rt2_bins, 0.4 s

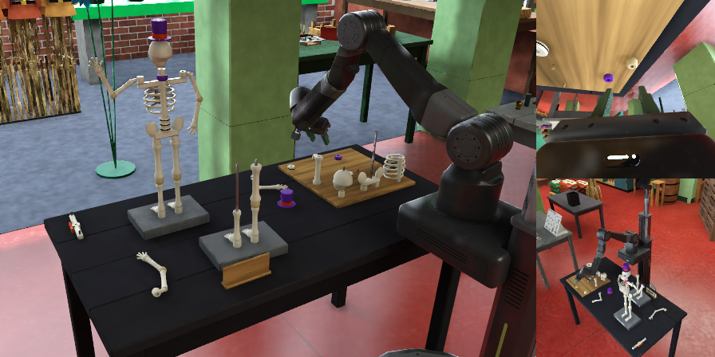R 735 -80 98, 22 -58 -79, 93 37 -2, 46. Base. Camera -631 1096 814, 74 -52 -44, -56 -83 3

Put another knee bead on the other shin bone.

0 142 127 122 131 128 120 148 128 128 128
